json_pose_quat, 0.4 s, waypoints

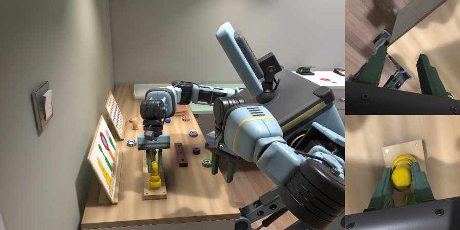R 554 62 100, -2 30 -95, 100 3 -1, 25. L 358 212 172, 0 1 -100, 62 -79 0, 44. Base. Camera 589 878 647, -10 -92 -39, -99 10 2
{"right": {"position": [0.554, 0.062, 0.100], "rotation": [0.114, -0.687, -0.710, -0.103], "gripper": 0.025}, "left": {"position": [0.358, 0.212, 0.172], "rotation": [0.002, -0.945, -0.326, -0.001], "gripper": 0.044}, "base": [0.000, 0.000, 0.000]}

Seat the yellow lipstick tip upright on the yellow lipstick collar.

{"right": {"position": [0.554, 0.062, 0.098], "rotation": [0.113, -0.694, -0.704, -0.104], "gripper": 0.046}}
